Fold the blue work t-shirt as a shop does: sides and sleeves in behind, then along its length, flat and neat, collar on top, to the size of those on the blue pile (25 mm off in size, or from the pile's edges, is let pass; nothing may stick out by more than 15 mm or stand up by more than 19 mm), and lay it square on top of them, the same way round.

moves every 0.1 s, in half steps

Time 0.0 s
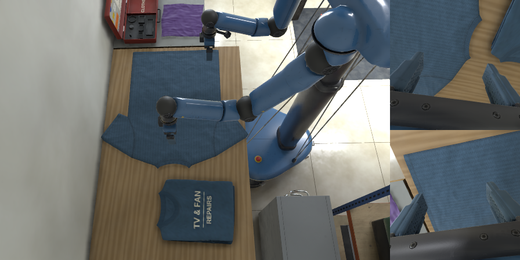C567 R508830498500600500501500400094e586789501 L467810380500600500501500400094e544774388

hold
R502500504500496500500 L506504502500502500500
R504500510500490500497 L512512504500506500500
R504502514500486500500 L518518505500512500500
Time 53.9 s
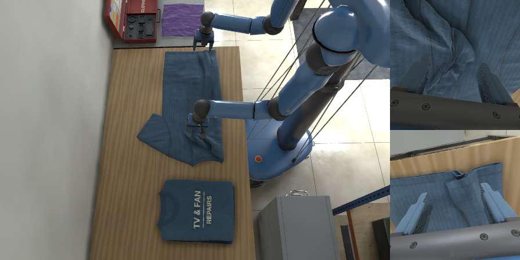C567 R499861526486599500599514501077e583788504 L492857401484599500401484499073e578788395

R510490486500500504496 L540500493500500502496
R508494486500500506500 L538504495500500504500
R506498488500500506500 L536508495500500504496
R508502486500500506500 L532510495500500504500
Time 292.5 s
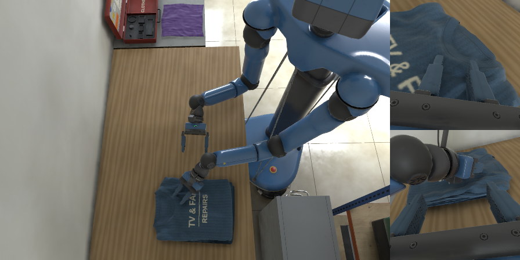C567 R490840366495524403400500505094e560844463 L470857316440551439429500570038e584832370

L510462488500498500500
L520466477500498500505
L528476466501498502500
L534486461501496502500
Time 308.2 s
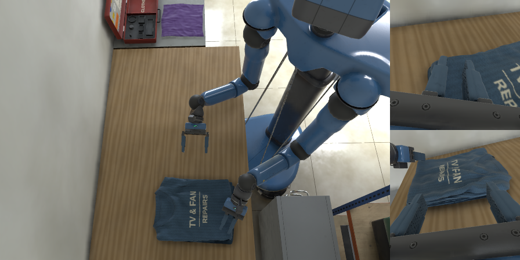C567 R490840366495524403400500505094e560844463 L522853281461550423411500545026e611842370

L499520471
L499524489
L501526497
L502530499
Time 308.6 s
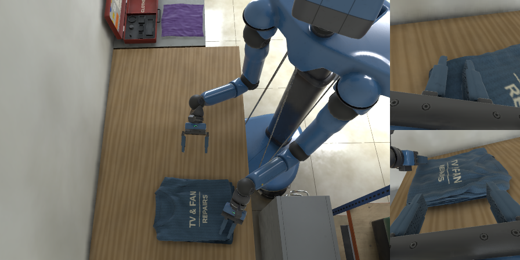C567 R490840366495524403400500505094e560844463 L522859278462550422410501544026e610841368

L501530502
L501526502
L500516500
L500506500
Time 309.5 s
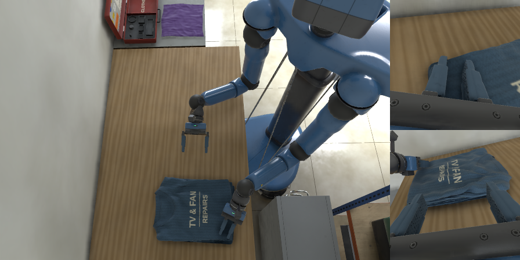C567 R490840366495524403400500505094e560844463 L522862278462550422410501544026e610841369

R499492507 L500474500
R500492509 L500470500
R501492511503500501500 L500470500501500502500
R501492511 L500468500502500504508
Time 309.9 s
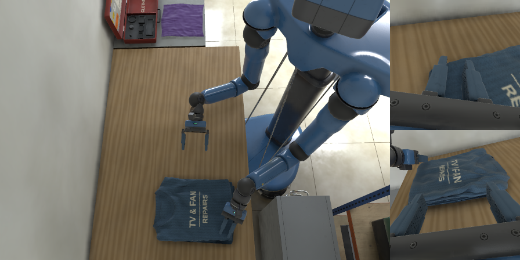C567 R490838368495525403400500505094e560844464 L522856278461550422410500544026e610841368

R501490511 L506468499503500505500
R501488511 L513470498505500511516
R499488512 L520472499507500514500
R500488513502500499500 L528472497509498513508
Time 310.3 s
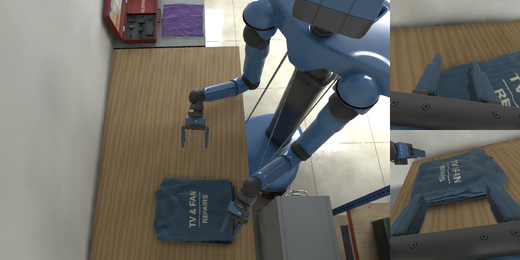C567 R490836371495526404400500505094e561844464 L525849278457550425411490544049e611842369

R500488513 L533472495509498513500
R500488513 L538472495507500514509
R500486513503500501500 L538474495509500513500
R502486513 L533474495512500514509
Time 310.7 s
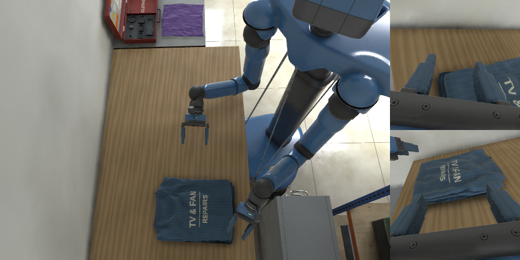C567 R490833374495528404400500505094e561844464 L533843277452551428412477542066e616842370

R499488512 L531476496513502518500
R500488513 L530478497517504521508
R502488513502500499500 L529478495517506521500
R501490511 L527478496515506522507
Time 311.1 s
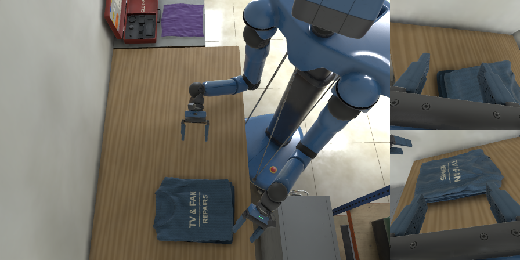C567 R490830377495528404400500505094e561844463 L540838276442551436419459542083e618843370

R499490512 L527480496514504520500
R499490512 L527482496515504517506
R500490509 L524484495514504515500
R501492506 L522486496512504516505
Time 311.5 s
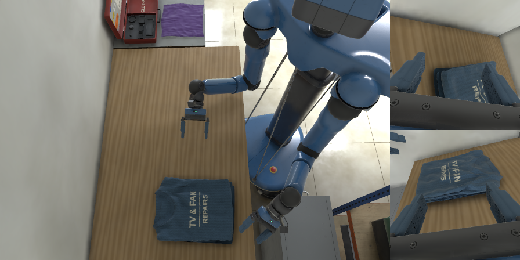C567 R490828379495528404400500505094e561844463 L546834275433549444427444539094e620843369

R501494506503502501500 L521490497511504513500
R501494506 L516492496508502512500
R500496504500500500500 L508494498
hold
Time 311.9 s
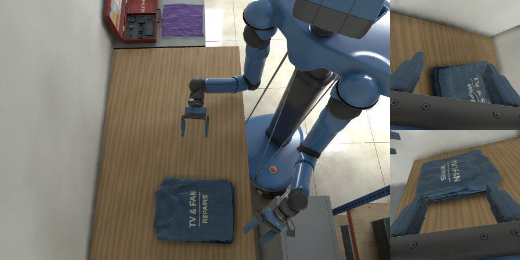C567 R490827380494529405400500506094e561844463 L548833274429547447431437537094e621843369

hold
L500500500
hold
hold
R496500482502500499497
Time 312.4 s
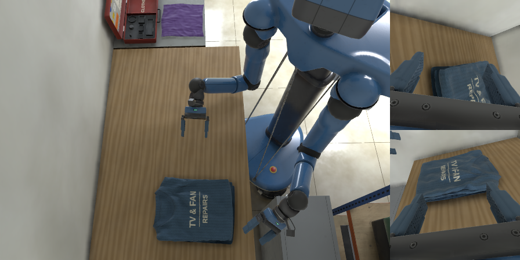C567 R490827380494529405400500506094e561844463 L548833274429547447431437537094e621843369

R491502464502500499493
R487504455504500500500
R485506452504500500487
R485510447504500500500
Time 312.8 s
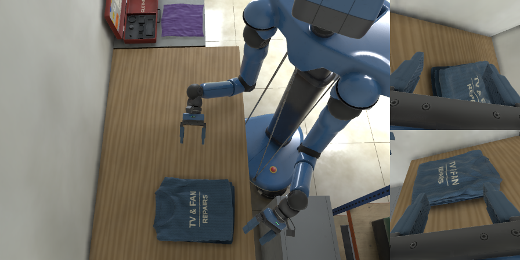C567 R487828371495532405400500506081e554844460 L548833274429547447431438537094e621843369

R485512443504500500495
R483512439504500500500
R482516437504500500494
R482520436506500499500
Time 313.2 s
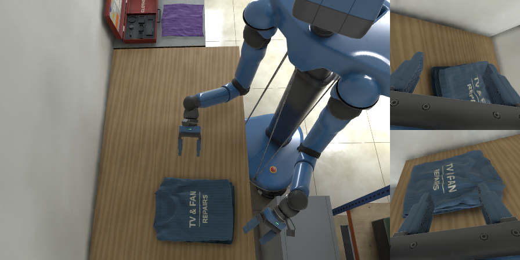C567 R484832357495535407400500505070e546843454 L548833274429547447431438537094e621843369

R482522436506500499493
R481524434506500499500
R482528436506502499494
R482528436506502499500
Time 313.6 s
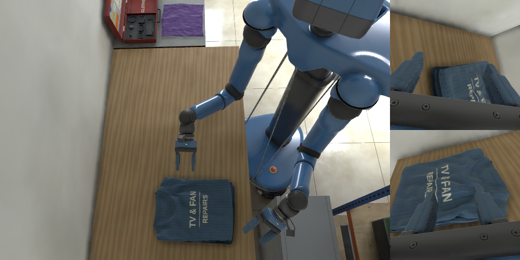C567 R480837342495540408400500506057e539841446 L548833274429547447431438537094e621843369

R482528436507500501494
R481530434
R481534434503500501494
R481538434504500500500
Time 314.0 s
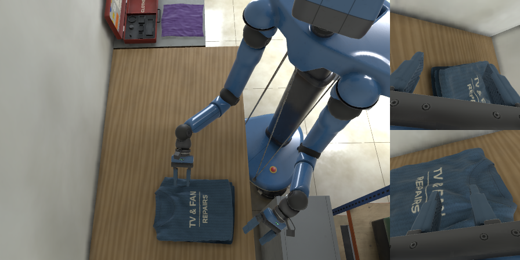C567 R475844327495543410400500505045e532837436 L548833274429547447431438537094e621843369

R483540439504500500495
R488542453
R490544471502502499500
R496544487
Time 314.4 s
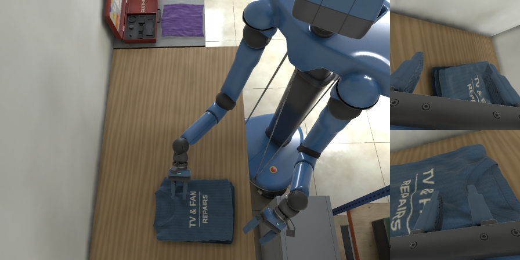C567 R472854316495545411400500506040e527833429 L548833274429547447431438537094e621843369

R499544498
R499542503
R499538503500500500497
R500524500501500502509
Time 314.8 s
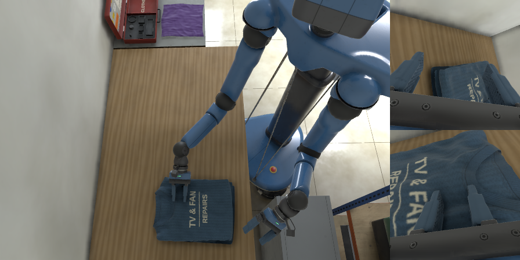C567 R472862316495545411400500506040e527833428 L548833274429547447431438537094e621843369

R500510500
hold
hold
hold
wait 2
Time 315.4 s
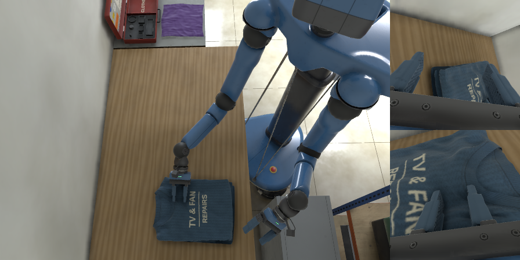C567 R472864316495545411400500506039e527833428 L549833274429547447431437537094e621843369

hold
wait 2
R500488500
R500474500
R500468500
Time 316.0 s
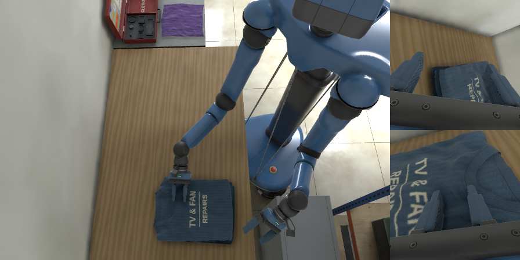C567 R472861316495546411400500506039e527833428 L548833274429547447431438537094e621843369

R500466500
R504468500
R513474500
R531480500
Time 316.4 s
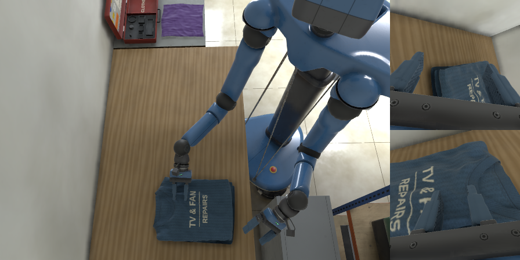C567 R474854316495546411400500506039e528833429 L548833274429547447431438537094e621843369

R547484499499500498500
R555490498
R555498498
R555506498
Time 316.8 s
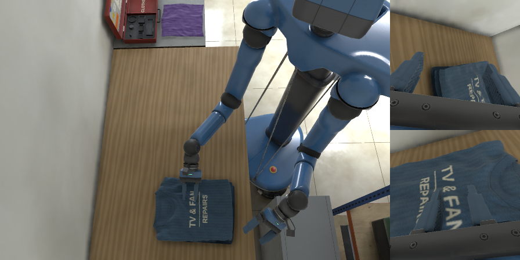C567 R486853315495546411400500506039e534836432 L548833274429547447431437537094e621843369

R550514498
R535518498
R520522499
R507528501
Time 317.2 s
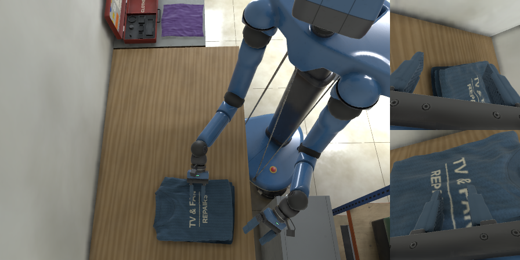C567 R493857315495545411400500506039e538838434 L548833274429547447431438537094e621843369

R503532501
R500534500
R500530500
R500518500
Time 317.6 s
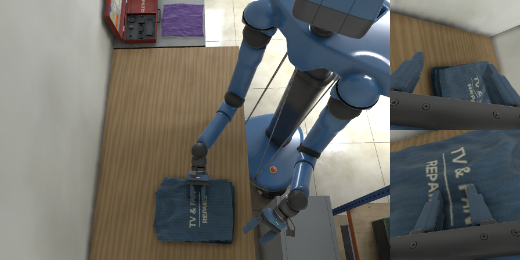C567 R493864315495545411400500506039e539838435 L548833274429547447431438537094e621843369

hold
hold
hold
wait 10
R500484500
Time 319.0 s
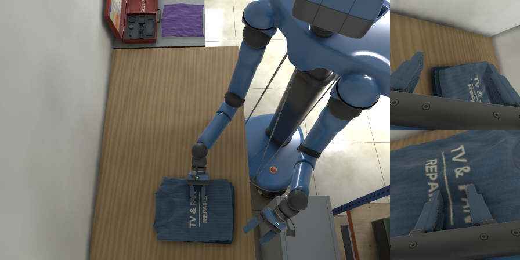C567 R493864315495545411400500506039e539838435 L548833274429547447431438537094e621843369

R500466500
R500458500
R501456502500500500507
R500456509
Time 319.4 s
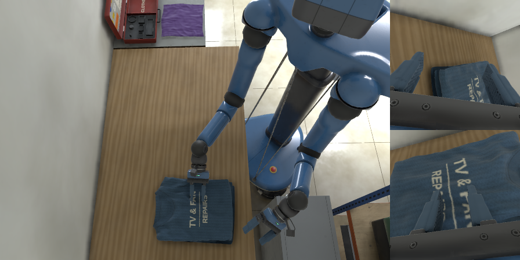C567 R493855315495545411400500506039e538838434 L548833274429547447431438537094e621843369

R499460521498500501514
R497464539496500500500
R496464555496500500508
R496466569
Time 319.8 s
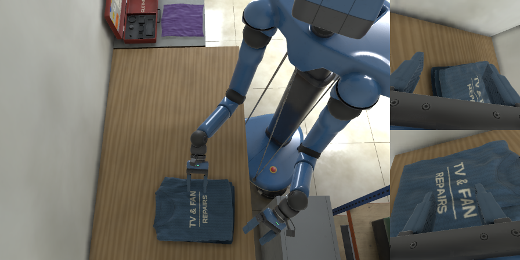C567 R492848323495544410400500506061e540840440 L548833274429547447431437537094e621843369

R497466575496500502507
R497468575494500501500
R498468572496500500505
R498468568496500500500
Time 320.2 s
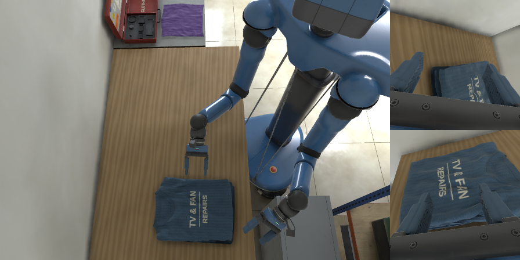C567 R492840342494541409400500506073e545843450 L548833274429547447431437537094e621843369

R496468564494498501506
R495468563491498500500
R498470563491500500505
R500472563494500501500
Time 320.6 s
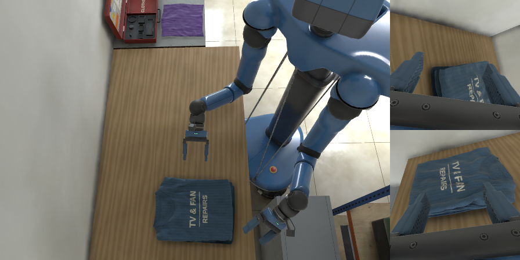C567 R491833356495535407400500506084e550844457 L548833274429547447431437537094e621843369

R498472559494500501504
R496476555494500501500
R498480555496500500504
R498480550496500500500
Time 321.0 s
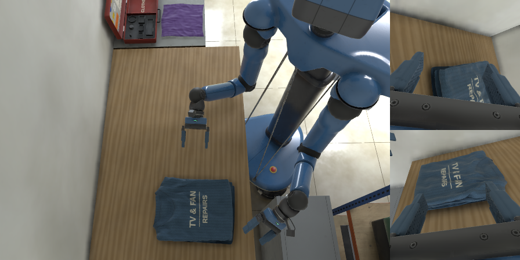C567 R491828369494531405400500506092e555844461 L548833274429547447431437537094e621843369

R498482546496500500500
R499484538496500500500
R499488534496500500500
R499494521
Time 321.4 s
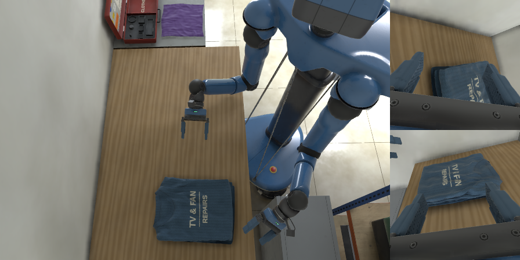C567 R490825377494528404400500506092e559844462 L548833274429547447431438537094e621843369

hold
hold
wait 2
R499500498
hold
